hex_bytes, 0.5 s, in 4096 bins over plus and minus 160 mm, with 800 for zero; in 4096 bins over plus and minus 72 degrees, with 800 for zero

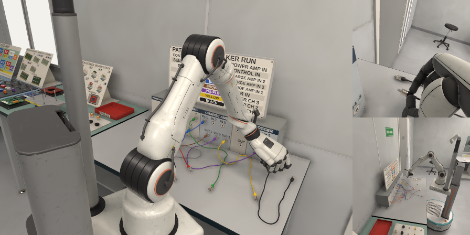R 444 655 940, 25 94 24, 74 -2 -67, 0, tips 25 53 153, 26 80 155, 9 63 90, -14 59 81, -31 59 73. Base. Camera 705, 1 41 91, 100 -3 0

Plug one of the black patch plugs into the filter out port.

8A038B3AC7C7845867FFF8098577DB8087B17DB8008107FA8038257EB7FA80D7F9800800800
